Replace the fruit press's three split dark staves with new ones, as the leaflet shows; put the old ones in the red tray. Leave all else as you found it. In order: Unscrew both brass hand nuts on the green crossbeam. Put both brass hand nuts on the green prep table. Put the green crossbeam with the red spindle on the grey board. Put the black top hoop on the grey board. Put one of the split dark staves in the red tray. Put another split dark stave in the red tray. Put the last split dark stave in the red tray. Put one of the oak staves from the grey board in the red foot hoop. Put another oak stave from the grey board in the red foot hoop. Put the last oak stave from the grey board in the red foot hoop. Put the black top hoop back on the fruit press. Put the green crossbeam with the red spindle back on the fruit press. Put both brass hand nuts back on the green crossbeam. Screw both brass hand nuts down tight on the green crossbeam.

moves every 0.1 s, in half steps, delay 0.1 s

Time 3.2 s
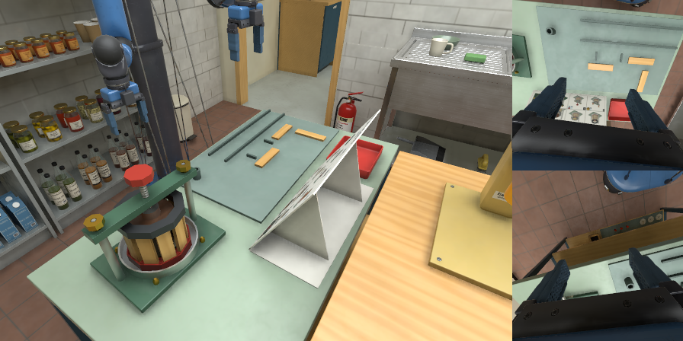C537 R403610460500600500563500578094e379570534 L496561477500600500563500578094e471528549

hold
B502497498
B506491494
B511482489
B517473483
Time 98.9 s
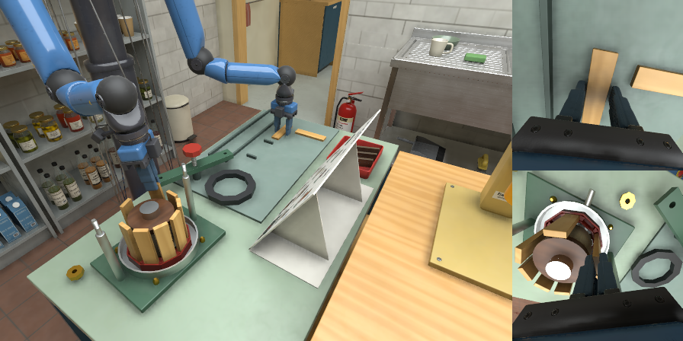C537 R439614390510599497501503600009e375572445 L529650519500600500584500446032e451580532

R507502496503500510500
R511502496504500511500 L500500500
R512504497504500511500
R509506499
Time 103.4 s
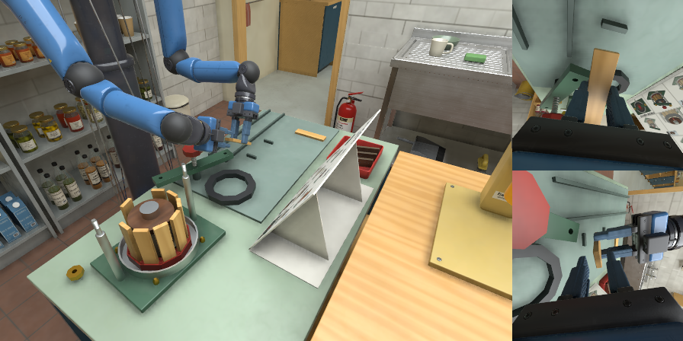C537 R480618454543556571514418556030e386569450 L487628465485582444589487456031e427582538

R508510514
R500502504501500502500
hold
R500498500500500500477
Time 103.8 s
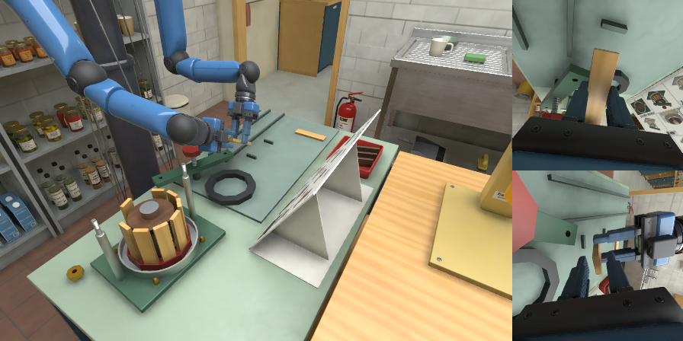C537 R482620456543556571515418555030e388568451 L487628465485582444589487456031e427582538

R500500500
hold
hold
hold
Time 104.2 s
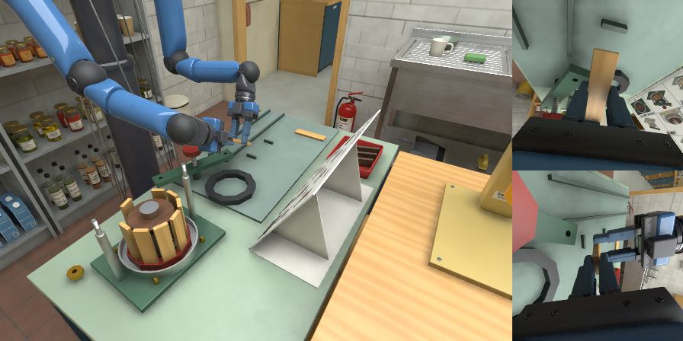C537 R482620456543556571514418555009e388568451 L487628465485582444589487456031e427582538

hold
hold
R500500500500500500497
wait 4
L498498501499500498524
hold
hold
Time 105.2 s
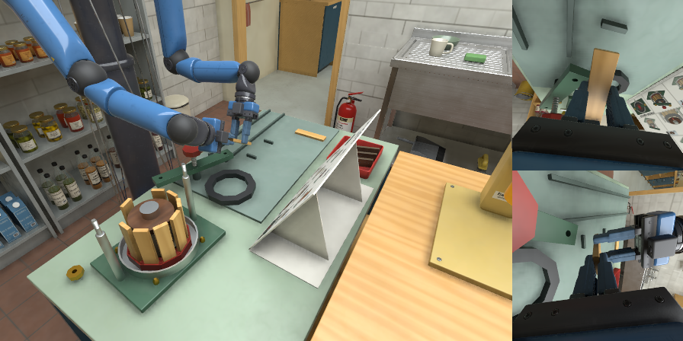C537 R482620456543556571514418555009e388568451 L487628465485582444589486457031e427582539

hold
hold
L500500500
hold
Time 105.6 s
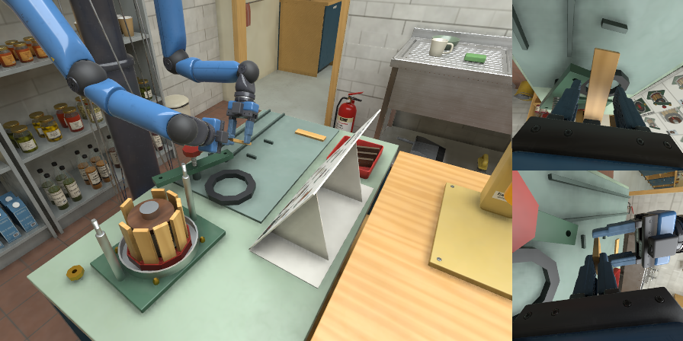C537 R482620456543556571514418555009e388568451 L487628465486582444589486456055e427582539

hold
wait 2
L503486510
L512466528
R495496491499500498500 L535468544507488508503
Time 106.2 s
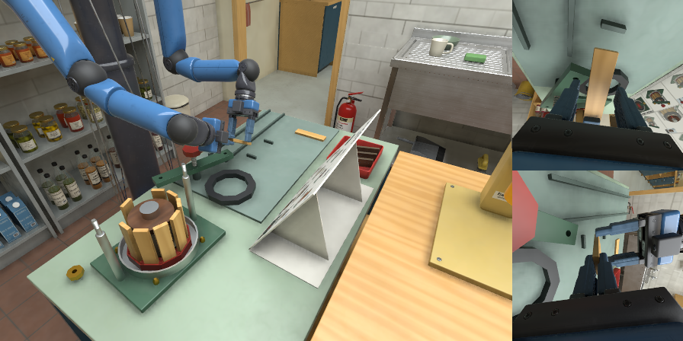C537 R482620456543556571515418555009e388568451 L488626466486582444589486456055e427582539

R486494476496498498500 L565490555520468518500
R472480456492494495500 L587510560530452524500
R457458435488490491500 L598522563535444524500
R442448421477488488500 L601526566535442521500
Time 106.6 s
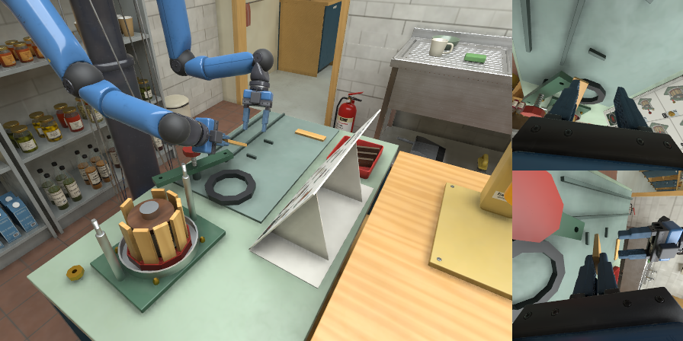C537 R477616449543558570510420559009e386569449 L503624479488588454598504481058e434582535

R430454413462488487500 L601526566533440517500
R424464410451486487500 L602524567531438514500
R420472408442484488500 L603524569532438511500
R418484409440478493500 L605524568533436509500
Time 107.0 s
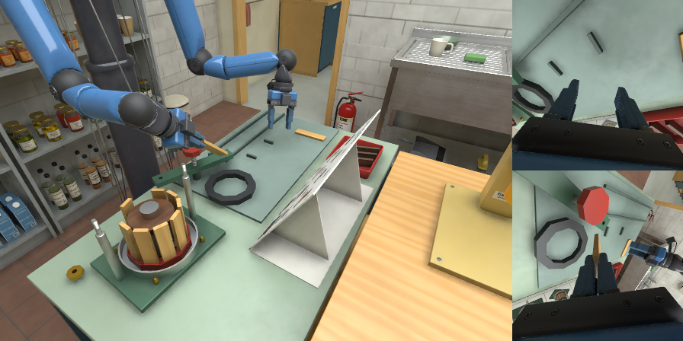C537 R461607429543573553496443582009e376573448 L526630493493596472594516529058e451580530

R417496410440468500500 L604524566531436505500
R414506409441458509500 L602524563529436502500
R411514411445450516500 L597526562528436497500
R412518413450448522500 L575534549523450496500
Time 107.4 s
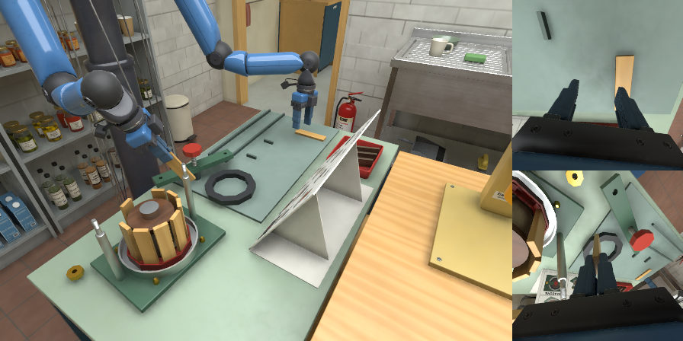C537 R442607409531592525473483595009e370575449 L548636507497600492569508572058e469574528

R417518419454448525500 L543546530512472497500
R441512431466460520500 L520540514
R475510450482478513500 L506520503
R504508460492490507500 L500504500
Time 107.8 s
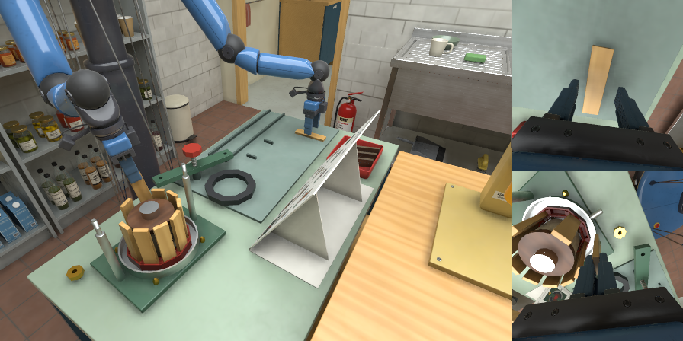C537 R427610393511599504444503583009e369575447 L557644513499600500554501584058e480569527

R517508467
R516504476
R507500489
hold
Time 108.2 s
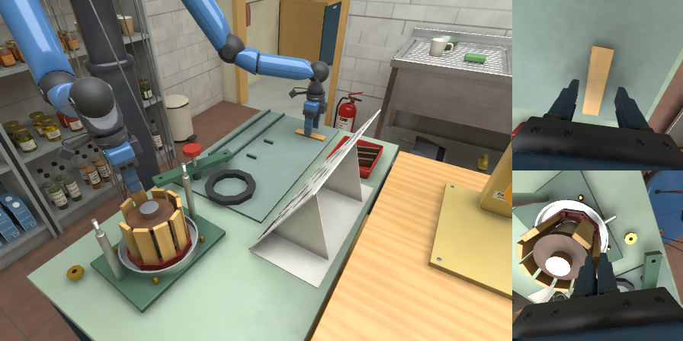C537 R430612386509600503442503581009e372572443 L557644513499600500554500584058e480569527

hold
hold
R501500502
hold
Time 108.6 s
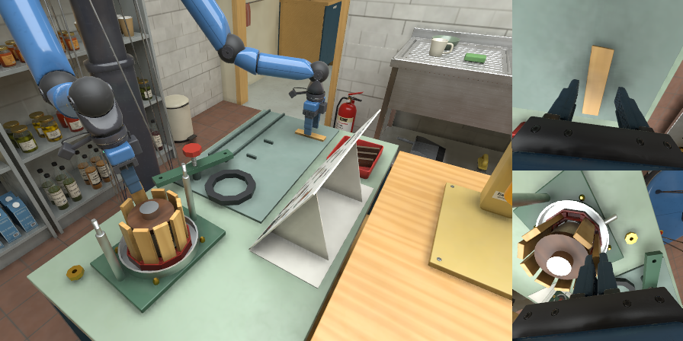C537 R430611386509600503442503581009e372572442 L557644513500600500554500584058e480569527

R501502502
hold
hold
hold
R499504498 L499510498
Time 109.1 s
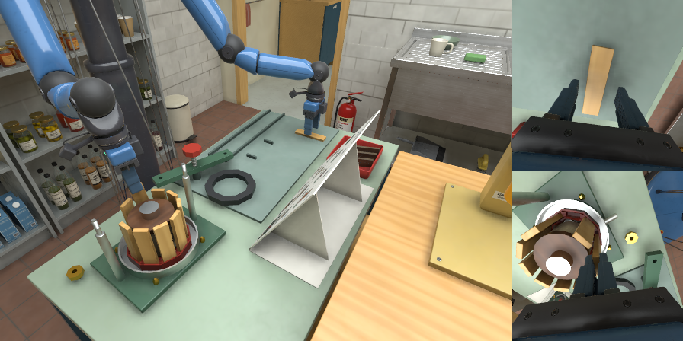C537 R430612387509600503442503581009e372572443 L557644513500600500554500584058e480569527

R498510497500502500500 L498522497
R499510498 L498524497
R498508501 L499520498502500499462
R497504499 L497512499
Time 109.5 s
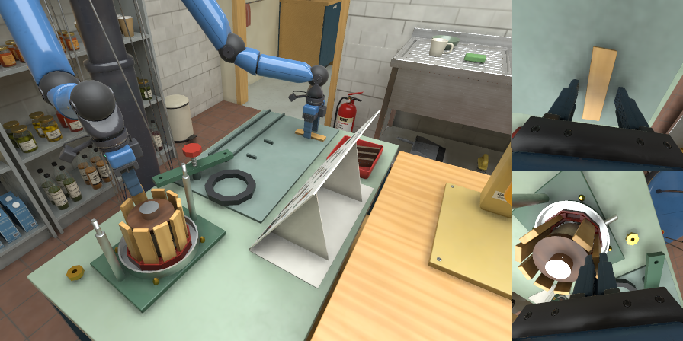C537 R430614386509600503442503582009e372572443 L556648512500600500555500584058e481568526

R496502498
R494502497
R494502497498500501500
R502502499497500506500
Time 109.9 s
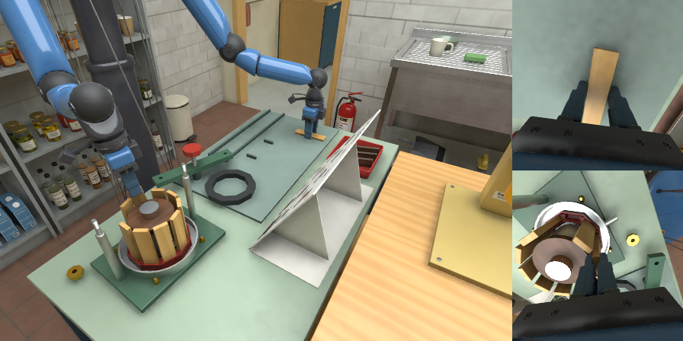C537 R429614386509600503442503582009e372572443 L556650512500600500555500584032e481568526

R508502502497500511500
R511502503497500511500
R512502505497500511500
R509506504
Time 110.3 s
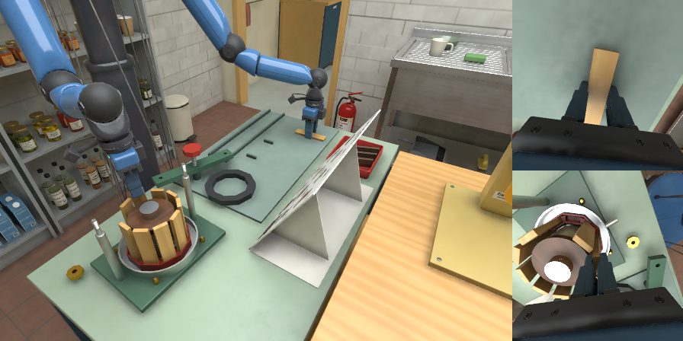C537 R431615386503600501442501582009e374571442 L556650512500600500555500584031e481568526

R503510501499500503500
R500508500
hold
hold
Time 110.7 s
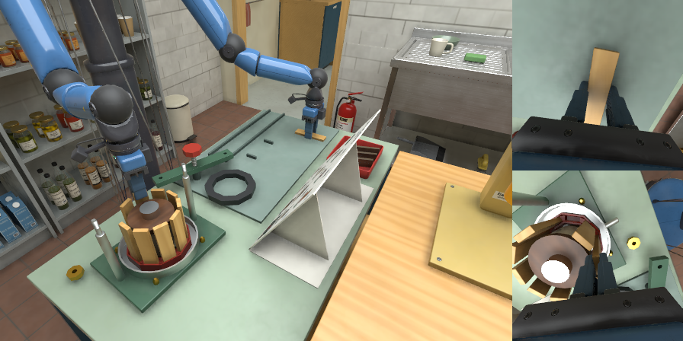C537 R432617386500600500442500582009e376571442 L556650512500600501554500584031e481568526

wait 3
R500498500
L501498502
hold
hold
L498500501
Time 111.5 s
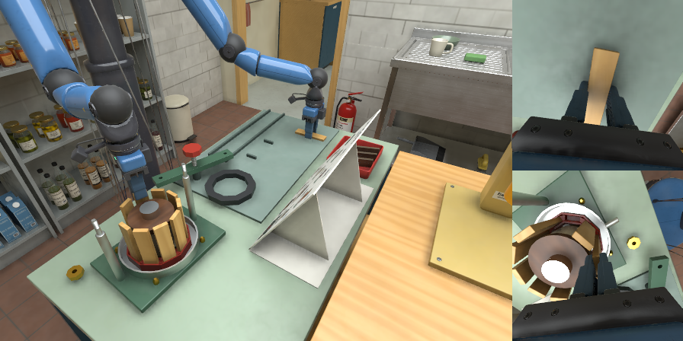C537 R432616386500600500442500582009e376571442 L556650513500600501554500584031e481568526

R498500501 L497494499
R498506501 L495466496
R500512500500500500511 L488442488498496501500
L462446462494474513500
